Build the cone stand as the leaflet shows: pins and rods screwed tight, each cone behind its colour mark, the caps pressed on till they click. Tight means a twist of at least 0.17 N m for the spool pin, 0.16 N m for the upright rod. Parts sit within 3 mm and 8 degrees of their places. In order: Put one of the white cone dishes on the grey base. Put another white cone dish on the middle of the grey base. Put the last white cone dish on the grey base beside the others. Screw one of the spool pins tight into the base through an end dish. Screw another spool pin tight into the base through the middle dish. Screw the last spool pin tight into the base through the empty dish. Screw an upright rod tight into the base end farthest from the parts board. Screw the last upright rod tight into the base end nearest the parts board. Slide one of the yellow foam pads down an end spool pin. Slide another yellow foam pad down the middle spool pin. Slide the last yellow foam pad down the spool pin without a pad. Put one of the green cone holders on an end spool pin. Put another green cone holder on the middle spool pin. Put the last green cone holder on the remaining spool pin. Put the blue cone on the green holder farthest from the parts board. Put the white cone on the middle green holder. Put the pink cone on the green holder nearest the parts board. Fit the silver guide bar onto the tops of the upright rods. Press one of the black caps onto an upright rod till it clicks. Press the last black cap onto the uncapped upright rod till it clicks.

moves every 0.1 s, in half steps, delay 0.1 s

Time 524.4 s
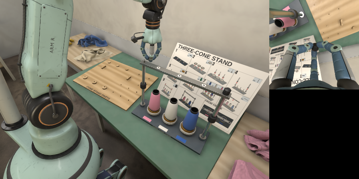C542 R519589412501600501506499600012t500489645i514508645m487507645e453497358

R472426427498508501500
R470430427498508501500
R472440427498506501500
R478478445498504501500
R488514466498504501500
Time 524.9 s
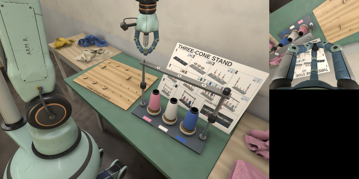C542 R512571393500600501512499599012t500489645i514508645m487508645e438492347

R497520485
R499510496
hold
R500502500
hold
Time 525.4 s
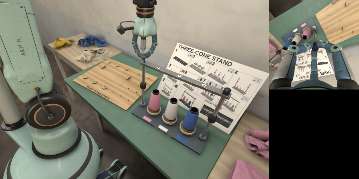C542 R510575390500600500514500599012t500489645i514508645m487508645e437492346

hold
hold
R500504500
R502508500
R502510500498500500500
R500510500i473486481m527487481
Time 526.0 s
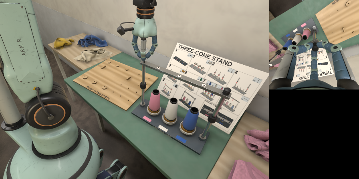C542 R511576390500600500514500599012t500489645i514508645m487508645e438492347

R500510500
R500510500
R500512500
R500516500
R498514500
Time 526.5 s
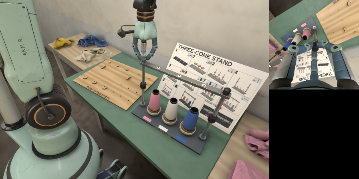C542 R511579390500600499514501599012t500489645i514508645m487508645e439492347

R498510500
R498510500
R498510500
R500500500500500500500
hold
hold
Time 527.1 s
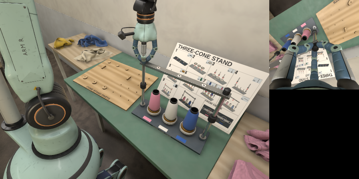C542 R511579390500600499514501599012t500489645i514508645m487508645e439492347

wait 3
Rt500515492i477489486m522489486
R500500500t500506497i491496496m509496496
Rt500499500i501500500m499500500
R500500500t500497500i502501500m498501500
Rt500496500i504502500m496502500
R500496500t500485500i510506500m490506500
R500480500i510506501m489506501
R498464500t500491501i505503501m494503501
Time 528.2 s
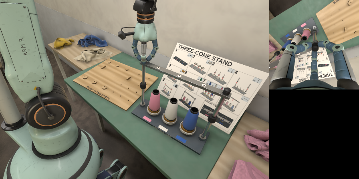C542 R511579390500600499514501599031t500478646i521513646m480512646e438492347

R494454492
R486450482i499499500
R472458464
R459472449
R455482442t500499500
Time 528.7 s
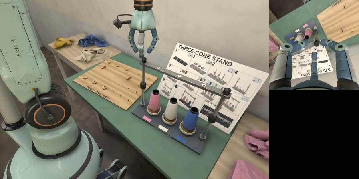C542 R506567384500600500514500599040t500473647i524514647m476514647e428492342

R453486439
R453486439
R455486442
R460488451
R470492462
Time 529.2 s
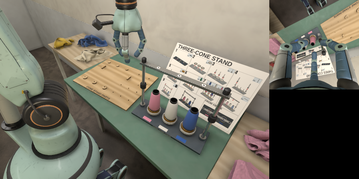C542 R494563368501600500514500599040t500472647i524514646m476514647e411494337

R484496480
hold
R500500500
hold
hold
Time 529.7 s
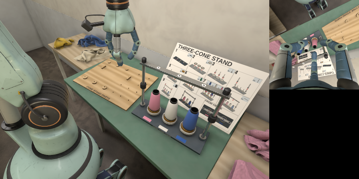C542 R491562364500600499514501599040t500472647i524514646m476514647e408494337

hold
hold
hold
hold
hold
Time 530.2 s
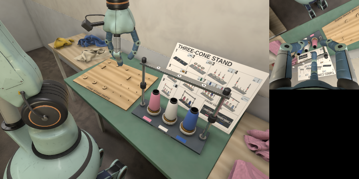C542 R491562364500600499514501599040t500472647i524514646m476514647e408494337

hold
hold
hold
hold
hold
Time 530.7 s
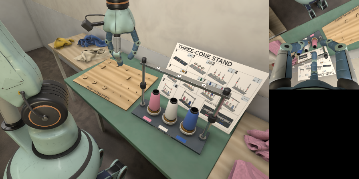C542 R491562364500600499514501599040t500472647i524514646m476514647e408494337

done
